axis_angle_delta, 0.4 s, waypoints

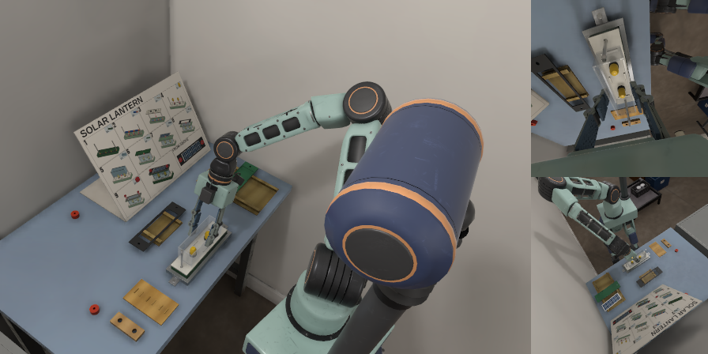R 413 11 89, -7 34 -94, -98 -21 0, 47. Base. Camera -92 490 1025, 41 -59 -70, -72 -68 15

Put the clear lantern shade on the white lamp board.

position: 0.0 0.0 -0.2; gripper: 7.1
